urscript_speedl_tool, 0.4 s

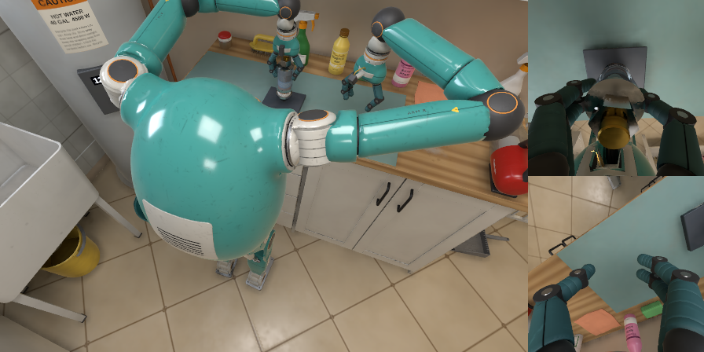R 283 570 658, 0 100 6, -65 -4 76, 58, tips 0 -38 145, 12 37 147, -12 37 147. L 71 613 849, 3 100 7, 89 1 -45, 50, tips 0 33 145, 12 -34 146, -12 -33 147. Base. Camera 1638, -1 83 56, 100 1 0

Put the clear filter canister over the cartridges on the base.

speedl(in_tool([0.000, 0.000, 0.000, 0.00, 0.00, 0.00]), a=5) # right
rq_move(136) # right
set_thumb([0.000, 0.000, 0.000]) # right
set_index([0.000, 0.000, 0.000]) # right
set_middle([0.000, 0.000, 0.000]) # right
speedl(in_tool([-0.002, -0.002, 0.025, -0.06, 0.01, 0.73]), a=5) # left
rq_move(184) # left
set_thumb([0.000, 0.000, 0.000]) # left
set_index([0.000, 0.000, 0.000]) # left
set_middle([0.000, 0.000, 0.000]) # left
set_base([0.000, 0.000, 0.000])
